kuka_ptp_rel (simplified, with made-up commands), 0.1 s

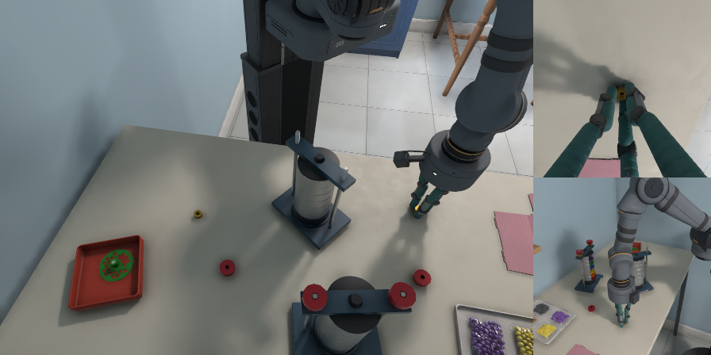R joints 18 -15 46 122 -4 15 -98, 524 -62 14, 0 0 -100, -100 -4 0, 16. Torso joints 797. Base. Camera 668 -539 657, -50 30 -81, 54 84 -2

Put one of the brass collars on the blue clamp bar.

PTP_REL {A1 0.20, A2 -0.02, A3 -1.41, A4 0.40, A5 -0.26, A6 1.16, A7 -0.50}
GRIP(8.4)
